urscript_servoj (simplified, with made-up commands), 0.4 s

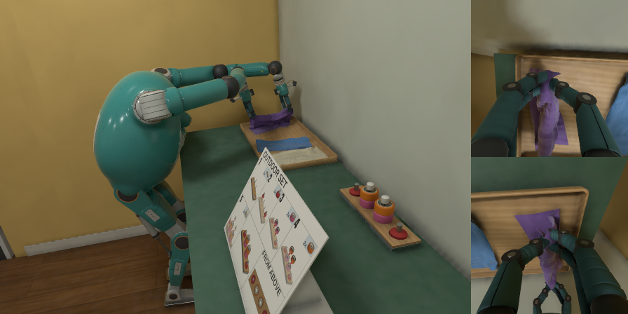R joints 117 4 -76 58 77 -83 -11, 513 201 95, 26 4 -97, -2 100 3, 0, tips 0 -8 146, 12 3 147, -12 4 147. L joints 99 44 -62 57 -107 81 -55, 713 200 101, 29 1 -96, 2 -100 0, 1, tips 0 7 146, 12 -8 148, -12 -15 146. Torso joints 421. Base. Camera 196 -1453 667, 11 89 -43, 98 -16 -9
right: servoj([2.0356, 0.0650, -1.3247, 1.0160, 1.3445, -1.4521, -0.1977])
right: rq_move(255)
right: set_thumb([0.000, -0.008, 0.146])
right: set_index([0.012, 0.003, 0.147])
right: set_middle([-0.012, 0.004, 0.147])
left: servoj([1.7327, 0.7752, -1.0786, 0.9965, -1.8720, 1.4052, -0.9657])
left: rq_move(252)
left: set_thumb([0.000, 0.007, 0.146])
left: set_index([0.012, -0.008, 0.148])
left: set_middle([-0.012, -0.015, 0.146])
set_torso([0.421])
set_base([0.000, 0.000, 0.0000])

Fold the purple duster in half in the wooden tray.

right: servoj([2.0707, 0.0149, -1.3094, 0.9462, 1.3466, -1.4609, -0.2119])
right: rq_move(254)
right: set_thumb([0.000, 0.006, 0.140])
right: set_index([0.012, -0.006, 0.142])
right: set_middle([-0.012, -0.006, 0.142])
left: servoj([1.7358, 0.8135, -1.0661, 1.0038, -1.8607, 1.4045, -0.9939])
left: rq_move(255)
left: set_thumb([0.000, 0.000, 0.143])
left: set_index([0.012, -0.001, 0.145])
left: set_middle([-0.012, -0.013, 0.145])
